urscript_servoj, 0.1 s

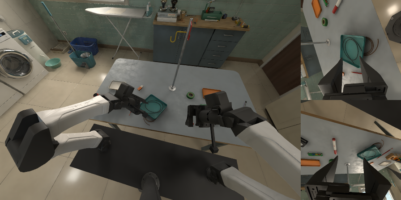R joints 31 -24 125 50 88 17, 260 -162 176, 39 26 -88, -28 95 16, 75. L joints 22 -22 143 22 81 97, 315 119 143, 48 -37 -79, -79 20 -57, 50. Camera 22 17 694, 54 13 -83, 24 -97 0
servoj([0.5336, -0.4154, 2.1895, 0.8795, 1.5437, 0.2903]) # right
rq_move(0) # right
servoj([0.3874, -0.3841, 2.5022, 0.3878, 1.4053, 1.6880]) # left
rq_move(85) # left

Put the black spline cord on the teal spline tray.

servoj([0.3873, -0.3903, 2.5020, 0.4037, 1.4053, 1.6879]) # left
